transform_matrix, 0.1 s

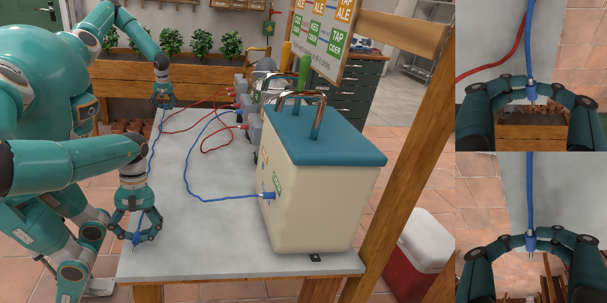R 358 -328 791, 3 -20 -98, 100 10 1, 11, tips 0 -15 129, 12 14 130, -12 13 130. L 315 499 797, 0 20 -98, -100 -1 0, 10, tips 0 15 129, 12 -12 130, -12 -12 130. Base. Camera 506 -872 1359, 8 87 -49, 100 -5 8
right matrix: -0.092 0.995 0.032 0.358 0.976 0.097 -0.197 -0.328 -0.199 0.013 -0.980 0.791; gripper: 0.011; thumb: 0.000 -0.015 0.129; index: 0.012 0.014 0.130; middle: -0.012 0.013 0.130
left matrix: 0.006 -1.000 0.004 0.315 -0.980 -0.005 0.201 0.499 -0.201 -0.005 -0.980 0.797; gripper: 0.010; thumb: 0.000 0.015 0.129; index: 0.012 -0.012 0.130; middle: -0.012 -0.012 0.130
base: 0.000 0.000 0.000

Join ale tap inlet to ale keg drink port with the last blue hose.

right matrix: -0.218 0.974 0.064 0.382 0.958 0.226 -0.175 -0.323 -0.185 0.023 -0.982 0.815; gripper: 0.000; thumb: 0.000 -0.004 0.123; index: 0.012 0.004 0.125; middle: -0.012 0.003 0.126
left matrix: -0.113 -0.993 0.028 0.352 -0.973 0.117 0.199 0.484 -0.201 -0.005 -0.980 0.828; gripper: 0.000; thumb: 0.000 0.003 0.122; index: 0.012 -0.004 0.125; middle: -0.012 -0.001 0.125
